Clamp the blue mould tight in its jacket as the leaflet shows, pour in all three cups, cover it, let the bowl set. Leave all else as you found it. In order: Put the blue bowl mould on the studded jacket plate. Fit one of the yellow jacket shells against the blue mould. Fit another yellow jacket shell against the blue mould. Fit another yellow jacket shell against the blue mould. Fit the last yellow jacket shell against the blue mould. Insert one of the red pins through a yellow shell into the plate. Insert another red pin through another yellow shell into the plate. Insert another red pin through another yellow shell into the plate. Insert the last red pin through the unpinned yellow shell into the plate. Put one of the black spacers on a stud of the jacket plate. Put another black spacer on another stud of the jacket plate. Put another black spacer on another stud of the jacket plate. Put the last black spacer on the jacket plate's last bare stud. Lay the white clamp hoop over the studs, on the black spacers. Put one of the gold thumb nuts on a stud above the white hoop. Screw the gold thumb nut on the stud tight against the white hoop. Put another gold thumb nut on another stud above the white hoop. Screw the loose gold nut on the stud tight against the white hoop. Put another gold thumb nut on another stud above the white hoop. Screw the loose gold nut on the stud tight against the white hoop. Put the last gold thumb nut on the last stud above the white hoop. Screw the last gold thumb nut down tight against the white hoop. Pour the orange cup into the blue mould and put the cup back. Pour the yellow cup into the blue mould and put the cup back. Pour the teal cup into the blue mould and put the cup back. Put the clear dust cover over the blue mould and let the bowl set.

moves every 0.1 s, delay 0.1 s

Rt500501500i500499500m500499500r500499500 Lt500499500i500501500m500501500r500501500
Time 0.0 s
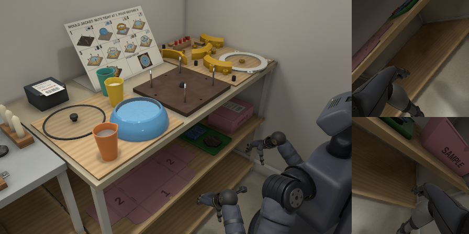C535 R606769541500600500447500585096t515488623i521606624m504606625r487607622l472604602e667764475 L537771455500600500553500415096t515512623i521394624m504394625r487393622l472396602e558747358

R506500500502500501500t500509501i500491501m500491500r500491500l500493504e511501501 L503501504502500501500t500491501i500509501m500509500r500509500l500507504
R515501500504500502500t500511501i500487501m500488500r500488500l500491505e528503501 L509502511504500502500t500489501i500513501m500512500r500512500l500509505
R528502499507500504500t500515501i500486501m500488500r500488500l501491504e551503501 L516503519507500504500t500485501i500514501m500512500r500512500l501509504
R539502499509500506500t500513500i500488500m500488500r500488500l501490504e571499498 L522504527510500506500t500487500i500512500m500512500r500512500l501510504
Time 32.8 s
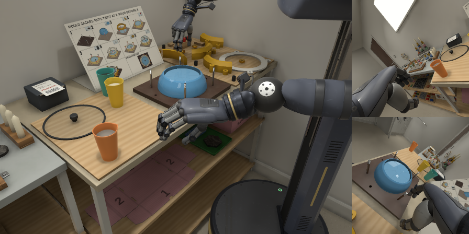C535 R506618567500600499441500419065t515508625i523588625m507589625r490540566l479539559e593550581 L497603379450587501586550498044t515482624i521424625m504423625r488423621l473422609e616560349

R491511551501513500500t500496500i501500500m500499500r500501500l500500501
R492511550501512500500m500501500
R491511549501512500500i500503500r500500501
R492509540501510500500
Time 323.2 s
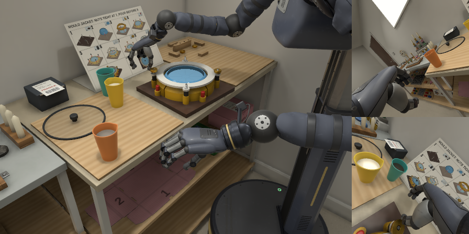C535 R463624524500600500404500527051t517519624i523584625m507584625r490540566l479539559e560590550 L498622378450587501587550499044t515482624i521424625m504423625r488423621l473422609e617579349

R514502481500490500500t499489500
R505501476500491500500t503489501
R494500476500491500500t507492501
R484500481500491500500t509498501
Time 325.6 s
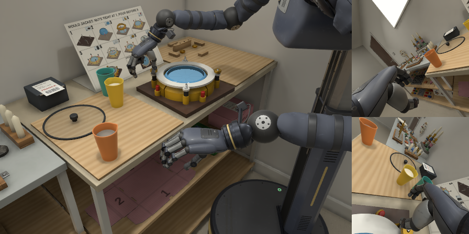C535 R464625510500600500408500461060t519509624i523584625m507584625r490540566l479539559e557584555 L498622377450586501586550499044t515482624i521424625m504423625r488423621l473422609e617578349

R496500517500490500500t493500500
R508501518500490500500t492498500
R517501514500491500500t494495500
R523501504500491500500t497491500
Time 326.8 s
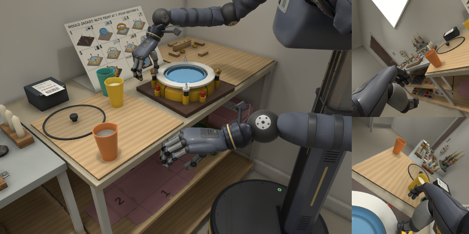C535 R468625507500600500430500428068t520501624i523584625m507584625r490540566l479539559e554580557 L498622377450586501586550499044t515482624i521424625m504423625r488423621l473422609e617579349

R496500519500490500500t490505499
R507501521500491500500t491500500
R517501517500491500500t493495500
R523501507500490500500t497491500
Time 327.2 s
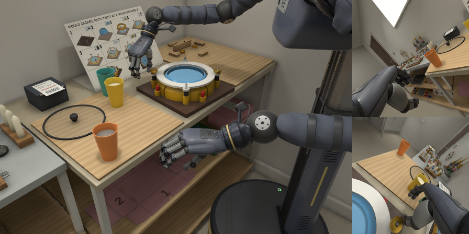C535 R465625512500600500442500419050t514519624i523584625m507584625r490540566l479539559e552578558 L498622377450587501587550499044t515482624i521424625m504423625r488423621l473422609e617579349

R524501497501490500500t502489501
R519501486500491499500t508490501
R511501478500491499500t512496501
R500500476500491500500t512503501
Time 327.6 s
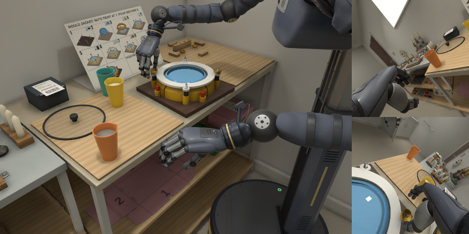C535 R473625512500600500454500411066t506504623i523584625m507584625r490540566l479539559e556578561 L498622378450587501587550499044t515482624i521424625m504423625r488423621l473422609e617579349

R490499480500491500500t508508501
R484500491499491500500t502510500
R482500502499490500500t497510500
R488500513500490500500t492506500
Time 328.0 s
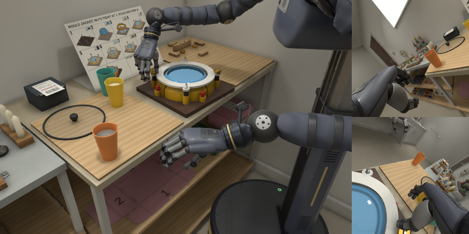C535 R471625504500600500466500406063t524506624i523584625m507584625r490540566l479539559e549578556 L498622377450586501586550499044t515482624i521424625m504423625r488423621l473422609e617579349

R496500520500491500500t491501500
R507501522500491500500t492496500
R515501519501490500500t494491500
R522502511501490500500t499487501
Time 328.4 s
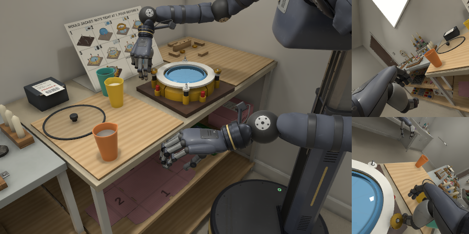C535 R469624509500600499480499402048t513521623i523584625m507584625r490540566l479539559e546576555 L498622377450587501587550499044t515482624i521424625m504423625r488423621l473422609e617579349

R525502502500491499500t505483502
R524503492500492498500t511483502e508501506 L501499501
R519506483501492498500t518486502
R506505477500491499500t522495502
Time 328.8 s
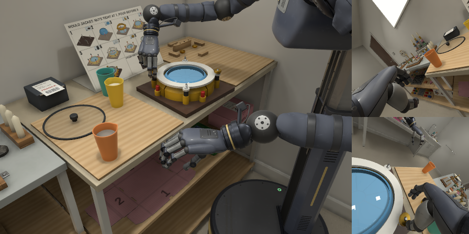C535 R476624510499600500495500400063t499506622i523584625m507584625r490540566l479539559e549575559 L498622377450587501587550499044t515482624i521424625m504423625r488423621l473422609e617579349

R495504475499491498500t518497502i500496500m500496500
R486504482499491498500t511502502i500495500m500495500
R480504493498491499500t504507502i500499500m500499500 L501500497
R482504509498490499500t496517504i500499500m499499499
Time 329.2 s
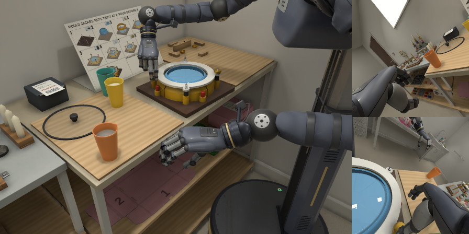C535 R475624505499600502506502400082t516486622i523582625m507582625r490540566l479539559e542574553 L497622378450587500586550499044t515482624i521424625m504423625r488423621l473422609e617579349

R490504526498490499500t495519503i500498500m499498499r500500498l500500498
R505504536498491500500t498514502i500497500m500496499r500500497
R517502536499492500500t499509501i500496500m500496500l500500497 L500499503
R515500522500495500500t500497499m500498501r500500502l500500502
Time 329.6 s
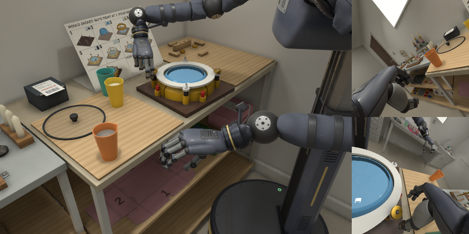C535 R470625512500600500523500403061t515503625i523579625m506579625r490540564l479539558e538571551 L498622377450587501587550499044t515482624i521424625m504423625r488423621l473422609e617578349

Rt500504499m500499501
L499501498
Rt500508499
Rt500510500
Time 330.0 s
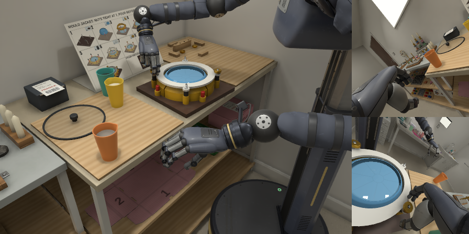C535 R474625518500600500527500404054t515508625i523577626m506577625r490540566l478539560e540571554 L498622377450586501586550499044t515482624i521424625m504423625r488423621l473422609e617579349

Rt500509499i500494499m500495499r500500499l501500499
R501500501t500503500i500499500m500499500r501500500l501500500
Rt500506499i500498499m500498499r501500500
Rt499500500i500503500m500503500r500500501
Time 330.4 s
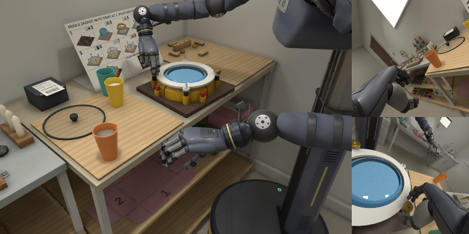C535 R474625518500600500527500404041t515517624i523573625m506574625r490540566l479539559e540571554 L498622378450586501586550499044t515482624i521424625m504423625r488423621l473422609e617578349

hold
Rt500501501i500499501m500499501
Rt501507499i500497500m500496500r500500499l500500499
R501500500t500502500i500498500m500497500r500500499l500499500
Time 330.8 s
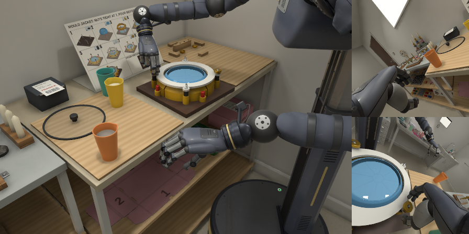C535 R474625518500600500527500404043t515518624i523576625m506576625r490540566l479539560e540571554 L498622378450587501587550499044t515482624i521424625m504423625r488423621l473422609e617578349

Rr499500500
Rr500500501
Rt500503500i500497500m500496500
Rt500504500i500496500l500501500
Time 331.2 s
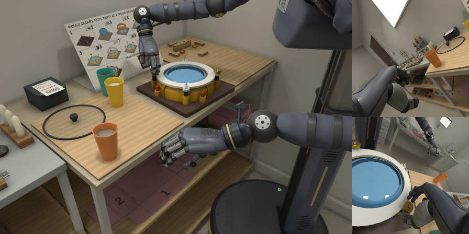C535 R474625518500600500527500404038t515520624i523573625m506573625r490540566l479538560e540571554 L498622377450587501587550499044t515482624i521424625m504423625r488423621l473422609e617578349

Rt500505500i500496500m500495500
Rt500504500i500496500m500495500
Rt500504500i500496500m500495500
Rt500499500i500496500m500495500
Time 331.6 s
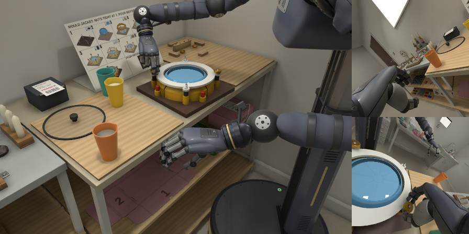C535 R474625518500600500527500404027t515525624i523568625m506566625r490540567l479539560e540571554 L498622378450587501587550499044t515482624i521424625m504423625r488423621l473422609e617578349

Ri500496500m500495500
Ri500496500m500501500
Ri500495500
Rt500506499i500498500m500496499r500500499
Rt501514497i499495498m500492497r500500497l500500498
Rt501516496i499494497m500491497l501500497
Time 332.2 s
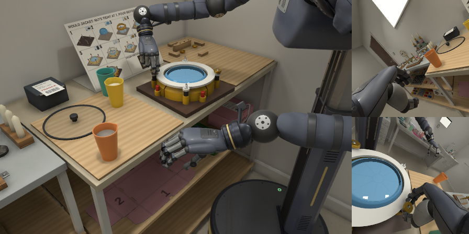C535 R474625518500600500527500404025t515524624i524564626m506565625r490540566l479539560e540571554 L498622377450587501587550499044t515482624i521424625m504423625r488423621l473422609e617578349

Rt501517495i499492497m500491496r500500497
Rt502519494i499490497m499490496r500500497l501501497
Rt502520494m499489496r500500497
Rr500500497l500500498
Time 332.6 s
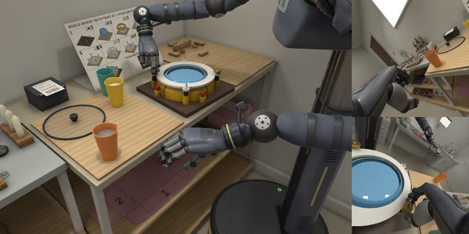C535 R474625518500600500527500404021t515527624i524564625m506563625r490540563l479540557e540571554 L498622377450587501587550499044t515482624i521424625m504423625r488423621l473422609e617579349

Rr500500497l500500498
hold
Ri498490497r500501497l500501498
hold
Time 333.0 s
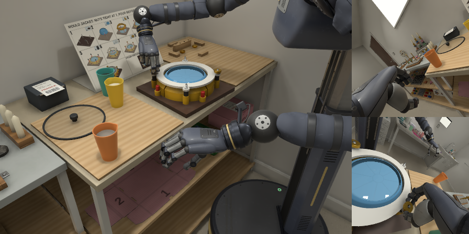C535 R474625518500600500527500404021t515527624i524564625m506562625r491540559l479540554e540571554 L498622377450587501587550499044t515482624i521424625m504423625r488423621l473422609e617579349

hold
Rr499501499l500501498
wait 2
R500500500500511500500r500502499
R500500500500521500500
